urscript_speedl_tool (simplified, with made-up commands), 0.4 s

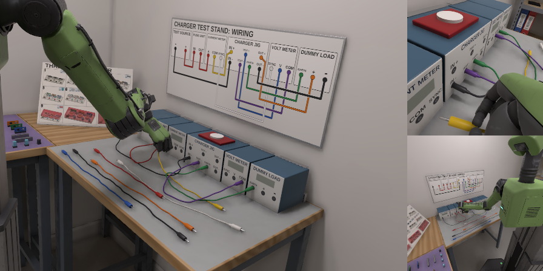R -102 484 1263, 14 93 35, 77 12 -62, 0, tips 17 37 106, 19 53 108, 6 45 65, -10 42 58. Base. Camera 536, 3 31 95, 99 -11 0

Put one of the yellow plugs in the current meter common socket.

speedl(in_tool([0.021, -0.033, 0.059, -0.04, -0.07, 0.40]), a=5)
rq_move(254)
set_thumb([0.000, 0.000, 0.000])
set_index([0.000, 0.000, 0.000])
set_middle([0.000, 0.000, 0.000])
set_ring([0.000, 0.000, 0.000])
set_base([0.000, 0.000, 0.000])
